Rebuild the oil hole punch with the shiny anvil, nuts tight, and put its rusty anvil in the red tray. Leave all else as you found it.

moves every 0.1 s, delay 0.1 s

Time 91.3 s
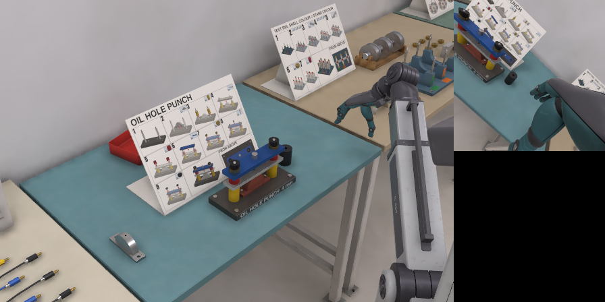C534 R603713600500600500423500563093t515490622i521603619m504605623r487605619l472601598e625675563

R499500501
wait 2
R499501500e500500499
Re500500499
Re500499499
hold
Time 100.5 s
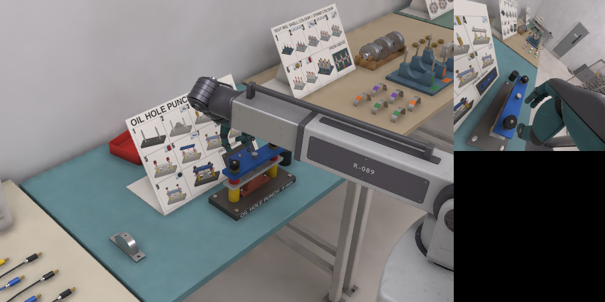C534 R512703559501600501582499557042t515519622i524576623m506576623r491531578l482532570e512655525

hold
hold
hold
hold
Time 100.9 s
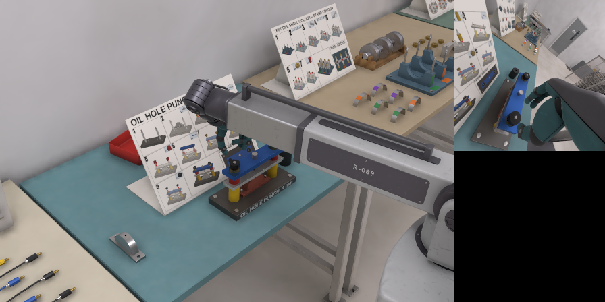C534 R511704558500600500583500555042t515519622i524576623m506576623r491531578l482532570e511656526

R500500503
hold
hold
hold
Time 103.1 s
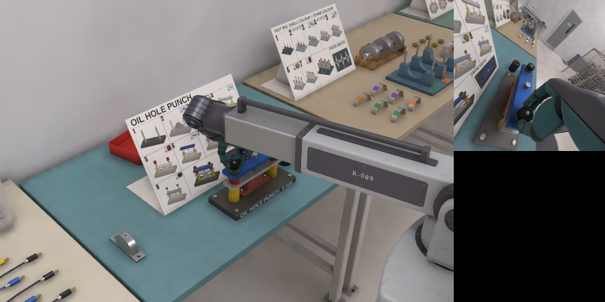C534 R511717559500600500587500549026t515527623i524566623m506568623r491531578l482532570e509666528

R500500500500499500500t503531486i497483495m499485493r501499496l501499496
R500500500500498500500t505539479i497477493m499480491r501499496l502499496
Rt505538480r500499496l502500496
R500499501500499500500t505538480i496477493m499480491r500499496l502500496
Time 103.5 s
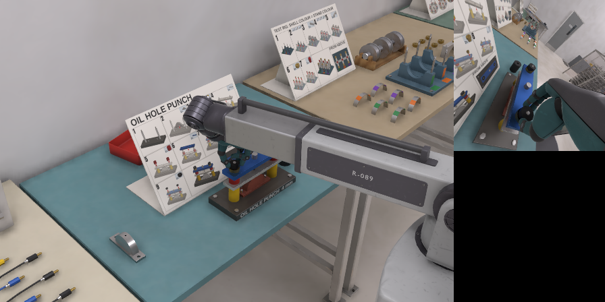C534 R511718559500600500587500550022t516529621i524565623m506567622r492530575l482531567e510666528

R500500501500499500500r500499496l501499496
R501500501500497500500r500499496l501499496
R501500500500487500500r500499496l500499496
R501500500500477500500r500499496
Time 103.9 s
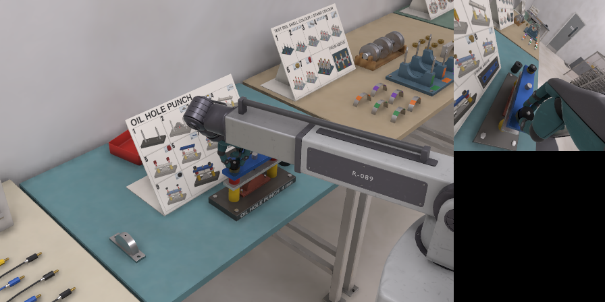C534 R511717559500600500585500552021t516529622i523565623m505567622r492529571l484530562e510667527

R501499500500472500500r500499496l500500498
R500499501500473501500t501537480i498476492r500500496l501501498
R500500501500483501500
hold
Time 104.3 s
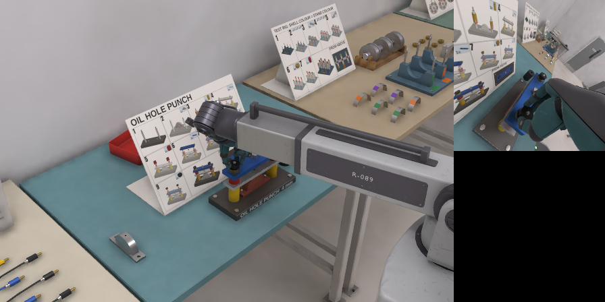C534 R511717559500600500559500581021t519530622i523565623m504565622r492528566l484531557e519666520

R500499501500499500500t499538480r500500497
hold
R500500501500496500500t498536481i498478493m501483492
R500500501500477500500t497533484i498480494m501485494
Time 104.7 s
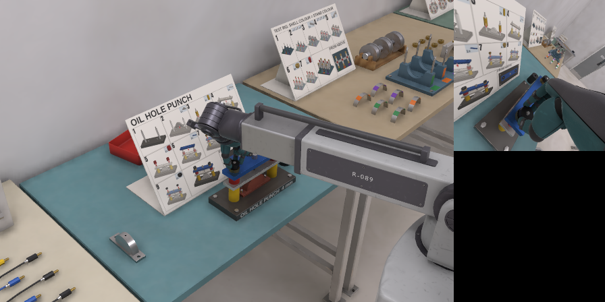C534 R511717559500600500557500582021t518529622i523565623m504565622r492528565l484531557e519666520

R500500501500455500500t498531486i497482495m501485494
R501500500500444501500t500529487i496485496m501485494l500500501
R502500500500441501500t501528488i497486496
R502500501500441501500m500485494
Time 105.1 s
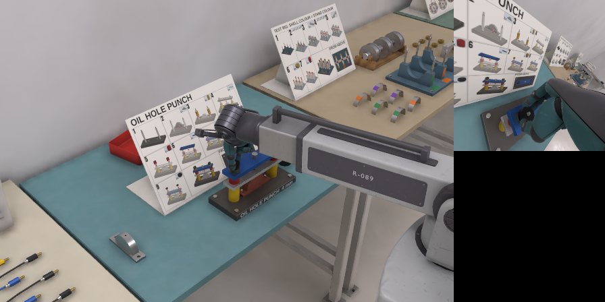C534 R511717559501600500509500600021t513529622i525564623m506567623r492528565l484531556e532666517

R501499501500442501500t502527488i497486496
R501499502500443501500t502527489
R501499502500444502500t502526489i497487496m500486494
R501499502500443502500
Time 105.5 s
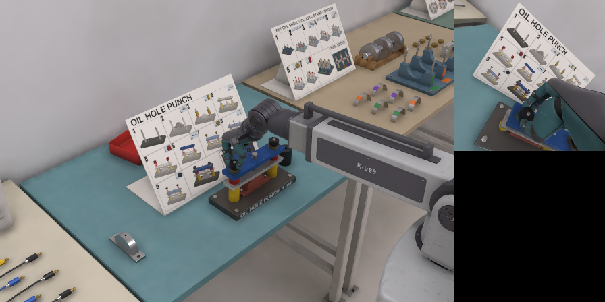C534 R511718558502600500432501573021t513529622i525563623m506567623r492528564l483531557e550666524

R501499503500444502500t503527489
R500499503499462502500
R499499503499484501500
hold
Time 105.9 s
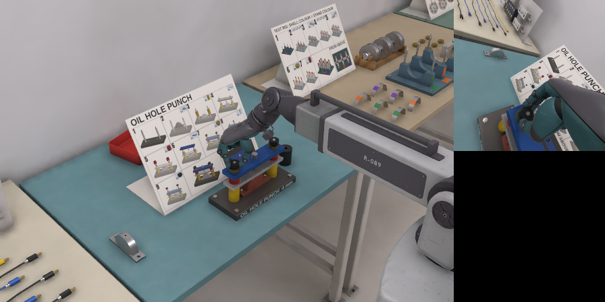C534 R512718559500600501401500511022t515529622i525564623m506567622r492528564l483531557e555666539

hold
R499499502t501521492i497489497m500490496
R499499502500499500500t500508498i499496499m500496499r500500499
Rt500499500i500501500m500501500r500500501l500500501
R498499502r499500500l500500499
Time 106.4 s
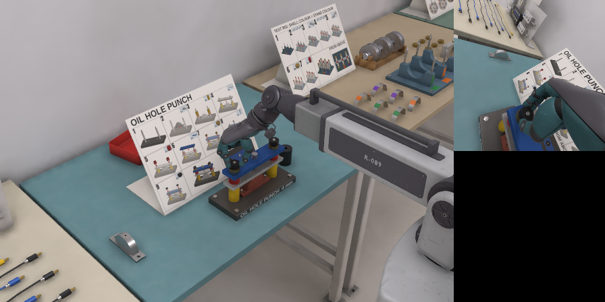C534 R512718559500600501400500508023t515528622i525564623m507567623r492528564l483531557e554666540

R491501502499501500500t499500500m500501500r500500499l500500499
R485502502499502500500t499500500i500501500m500501500r500500499l501500500
R486502508500504500500t499502499i500503500m500503500l500500501
R490502514500506501500t499504498i500507500m500506500r500500503l500500504
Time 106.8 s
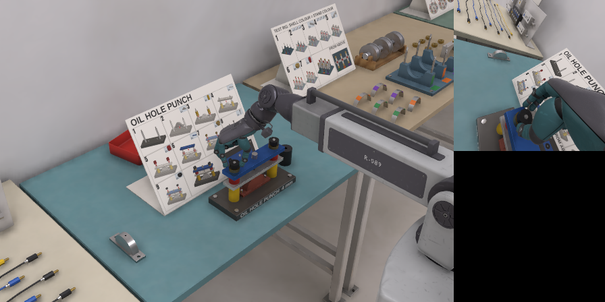C534 R508717559501600500400501509037t516515624i525566623m507569623r492528564l483531556e551666541

R489503515500507501500t499509497i499506500r499501506l500500505
R487502513500507500500t499514497i499504500m500502500l500501509
R486501506500508500500t502514497r499503506l500500505
R486500500500508501500t504513498r500502505
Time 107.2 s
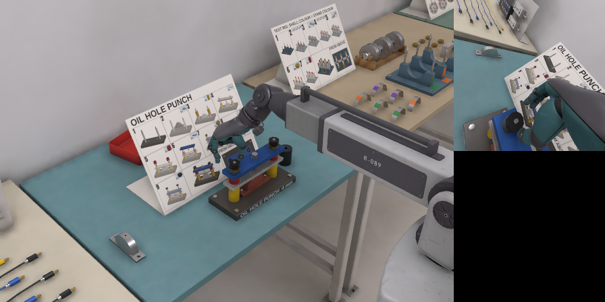C534 R504718565501600500402501519039t511518621i524572623m507574623r492529571l483531563e547666544

R488500494500508501500t505508499r500501503l500500505
R491500491500508500500t504503500r500501503
R495500488500508500500t502498501l500502505
R499500488500507500500t500495502r500500502
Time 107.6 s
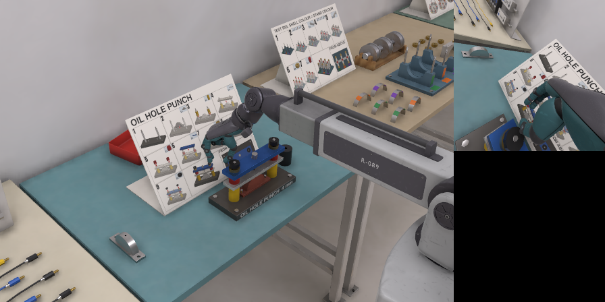C534 R500718563500600500404500528029t516529620i524572623m507573623r492531576l482531567e544667540

R504500489500507500500t499494502l500501502
R508500492500507500500
R512500496500508500500l500500501
R514501501500508500500t499495501
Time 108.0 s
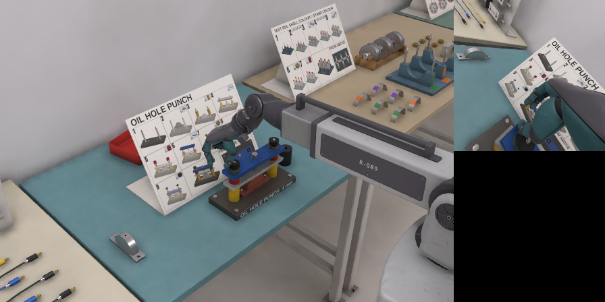C534 R502718558500600500408500540031t516526621i524572623m507573623r492531578l482532570e547666532

R515501507500507500500t498493501
R514501513500507499500t496493501
R511501517500507499500t492492501
R508501520500507500500
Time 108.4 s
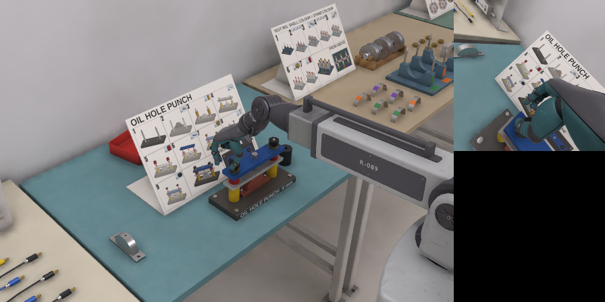C534 R506718559500600500413500549034t525524622i524572623m507573623r492531578l482532570e549666531

R503501521500507500500
R496500520500507500500t485509498
R490500514501507500500t491513497
R487500508501508500500t497513498
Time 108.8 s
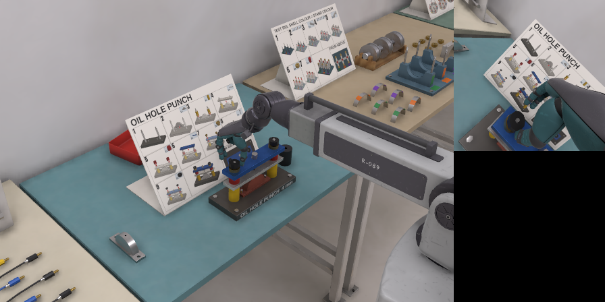C534 R508718566500600500418500558047t511511623i524572623m507573623r492531578l482532570e549666535

R487500501500508500500t504506500
R488500496500507500500t507503501
R490500492500507500500t507500501
R493501489500508500500t508498501
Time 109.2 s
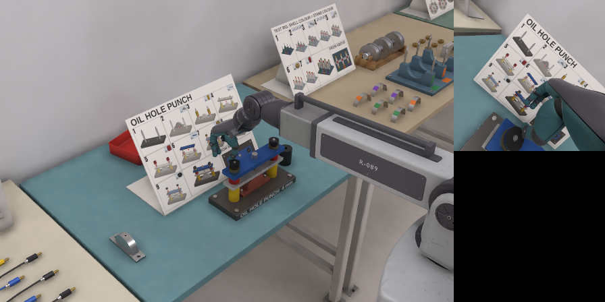C534 R503717567500600500425500566033t508525621i524573623m507573623r492531578l482532570e544666534

R498501487500508500500t508496501
R504501488500508500500t506494501
R510501491500507500500t503493501
R513500495500507500500t499498500
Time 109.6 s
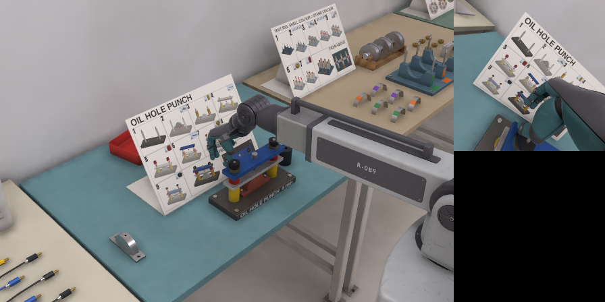C534 R502718562500600500434500575035t518523622i524572623m507573623r492531578l482532570e542666526

R516500501500508500500t496498500
R517500505500508499500t494499500
R516501511500507499500t492499500
R514500515500507499500t488501500
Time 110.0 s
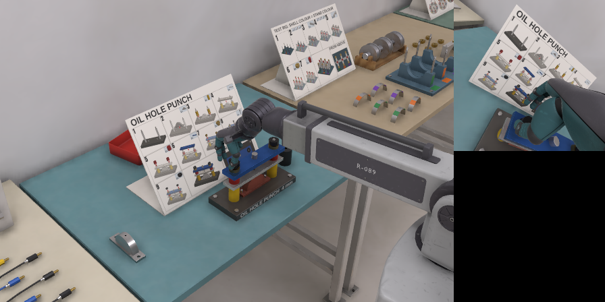C534 R507717561500600500442500581037t524521622i524572623m507573623r492531578l482532570e545666524

R509500518500507500500t487507499
R502500519500507500500t489513498
R495501516500507500500t496514498
R491500512500507500500t501511499
